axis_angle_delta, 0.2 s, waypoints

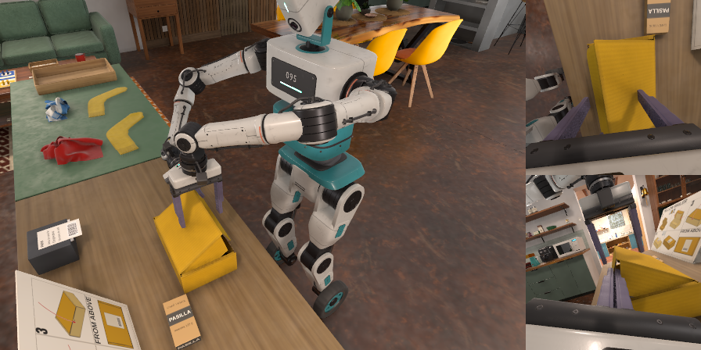R 494 -20 124, 11 99 -1, 89 -10 -44, 2. L 538 80 140, 1 0 -100, 100 -10 1, 103. Base. Camera 805 728 818, -47 -63 -62, -80 60 0

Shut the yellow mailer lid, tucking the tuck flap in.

right position: 0.0 0.0 0.0; rotation: 0.55 -0.83 -0.13 0.3; gripper: 0.0
left position: 0.4 -0.4 -1.2; rotation: 0.03 1.00 -0.04 0.8; gripper: 9.6
base: 0.0 0.0 0.0
